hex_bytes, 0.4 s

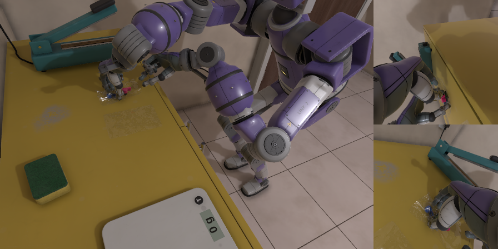R -188 473 590, 0 100 1, -69 -1 73, 36, tips 15 21 124, 24 72 125, 6 73 125, -10 40 65. L -99 451 629, -78 50 -38, 44 0 -90, 8, tips 15 -31 124, 15 -63 125, 6 -44 75, -10 -40 66. Camera 488, 5 71 70, 100 -7 0

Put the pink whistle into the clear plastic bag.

800800800800800800A068008008008008008008008008008008008008297F5762800800800ECD800800800800800800800800800800800800
